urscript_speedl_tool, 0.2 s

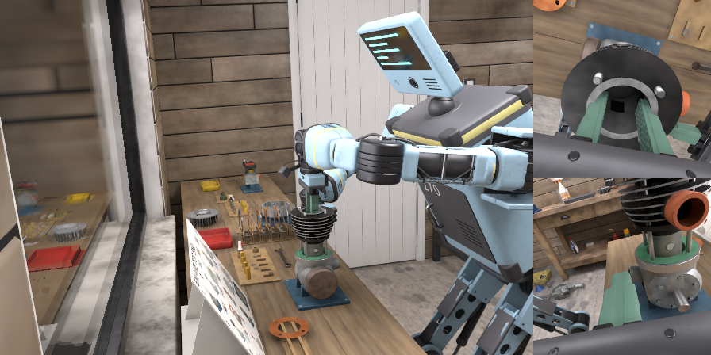R 164 514 1462, 17 18 -97, -99 0 -17, 0. L 107 421 1338, -1 100 2, -19 -2 98, 34. Base. Camera 672, -1 23 97, 100 6 0

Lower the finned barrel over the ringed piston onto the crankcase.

speedl(in_tool([0.000, 0.000, 0.000, 0.00, 0.00, 0.00]), a=5) # right
rq_move(254) # right
speedl(in_tool([-0.001, -0.002, 0.061, 0.00, 0.00, 0.00]), a=5) # left
rq_move(117) # left
set_base([0.000, 0.000, 0.00])
